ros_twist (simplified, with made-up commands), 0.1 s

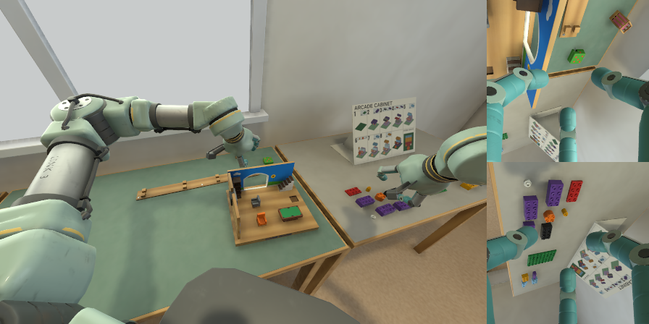R 580 -280 229, 59 -4 -80, 78 28 56, 49, tips 0 -41 146, 25 15 147, -24 14 147. L 583 174 230, 58 -4 -81, 24 96 13, 47, tips 0 34 147, 26 -15 147, -26 -15 147. Base. Camera 106 26 591, 74 24 -63, 31 -95 0

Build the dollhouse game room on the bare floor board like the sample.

right_twist: {linear: {x: 0.000, y: 0.000, z: 0.000}, angular: {x: 0.00, y: 0.00, z: 0.00}}
right_gripper: {position: 0.049}
right_thumb: {thumb_x: 0.000, thumb_y: 0.000, thumb_z: 0.000}
right_index: {index_x: 0.000, index_y: 0.000, index_z: 0.000}
right_middle: {middle_x: 0.000, middle_y: 0.000, middle_z: 0.000}
left_twist: {linear: {x: 0.000, y: 0.000, z: 0.000}, angular: {x: 0.00, y: 0.00, z: 0.00}}
left_gripper: {position: 0.047}
left_thumb: {thumb_x: 0.000, thumb_y: 0.000, thumb_z: 0.000}
left_index: {index_x: 0.000, index_y: 0.000, index_z: 0.000}
left_middle: {middle_x: 0.000, middle_y: 0.000, middle_z: 0.000}
cmd_vel: {linear: {x: 0.169, y: -0.259}, angular: {z: 0.00}}
